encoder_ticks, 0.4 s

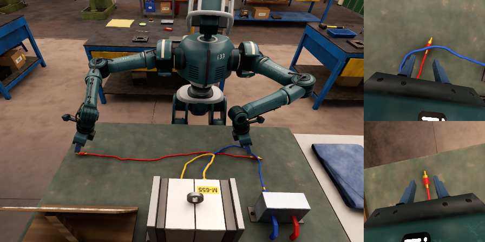R joints 80 76 -89 87 61 -86 103, 440 -583 919, 2 -45 -89, -100 -3 -1, 45. L joints 96 31 -107 105 -96 98 -19, 431 188 924, 1 41 -91, 100 -3 0, 45. Torso joints 394. Base. Camera 1055 -124 1639, -74 1 -67, -1 100 2
2956,2915,1034,3038,2746,1072,3215,45,3138,2402,827,3240,952,3164,1837,45,394,0,0,2048

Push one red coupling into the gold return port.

2951,2914,1033,3037,2745,1078,3217,45,3128,2405,821,3241,941,3155,1843,45,394,0,0,2048
